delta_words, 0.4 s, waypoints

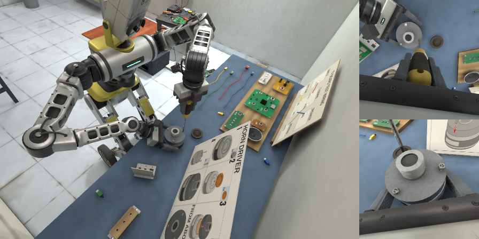R 49 733 494, 86 50 7, 8 0 -100, 92. L 85 546 507, 0 100 0, 87 0 48, 32. Base. Camera 1538, 8 77 64, 99 -10 0

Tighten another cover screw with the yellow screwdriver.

R right 0 ccw 1 tipleft 1 close 4 L left 1 down 2 away 1 cw 57 close 15 B500500500
